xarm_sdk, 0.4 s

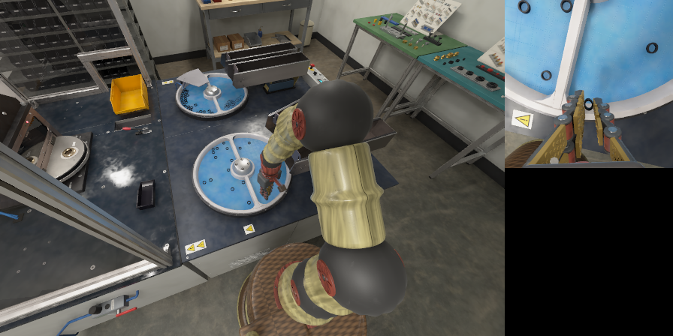R 441 -46 69, 1 1 -100, 31 -95 0, 13. Base. Camera 45 167 899, 55 -19 -81, -33 -94 0
arm.set_servo_cartesian([440.9, -46.3, 68.7, -179.8, -0.4, 18.0])
arm.set_gripper_position(82)
base.move(0.0, 0.0, 0.0)

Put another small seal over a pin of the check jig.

arm.set_servo_cartesian([383.6, -129.6, 65.4, -180.0, 0.2, 19.9])
arm.set_gripper_position(77)
base.move(-0.1, 0.1, 0.0)
